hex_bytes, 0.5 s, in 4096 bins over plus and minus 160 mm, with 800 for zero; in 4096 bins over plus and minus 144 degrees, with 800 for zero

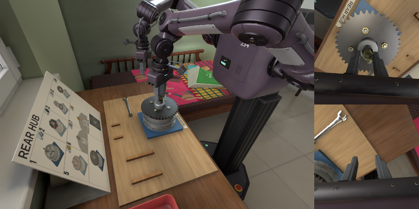R -65 385 791, 0 100 -1, 18 1 98, 36. L 21 385 556, 1 100 1, -63 1 -78, 25. Base. Camera 552, 1 61 79, 100 -2 0

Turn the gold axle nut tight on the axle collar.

7F17EF7F77FF801800AD081B8087FB8008006DFEA9800800800
